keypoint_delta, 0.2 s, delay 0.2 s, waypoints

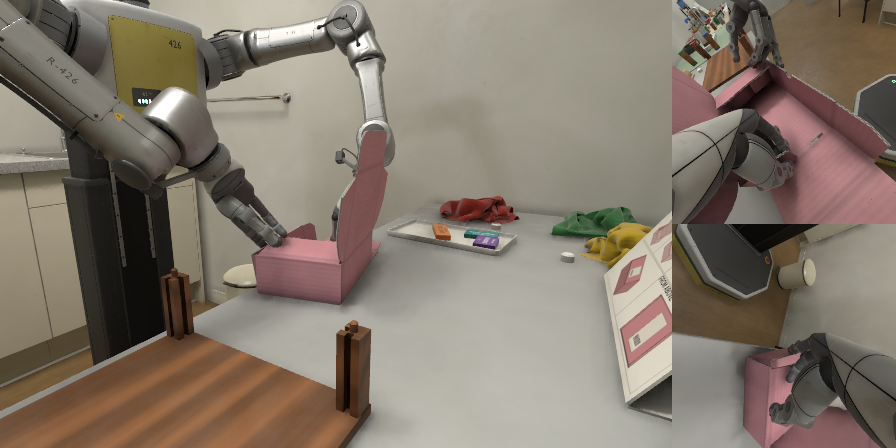R -108 184 613, 70 70 -12, -19 34 92, 67, tips 14 21 134, 25 131 126, 6 77 135, -12 80 131. L 29 247 800, 4 97 24, 46 -23 85, 0, tips 18 -47 131, 25 -63 133, 6 -61 130, -18 -118 129. Base. Camera 1037, 0 24 97, 100 -1 0

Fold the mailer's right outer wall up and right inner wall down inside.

R503504496488519502496499519t500500500i500501500m500502501r500500500 L499507499501497510496499503t503485493i499505499m500504498r502501501 B500500500
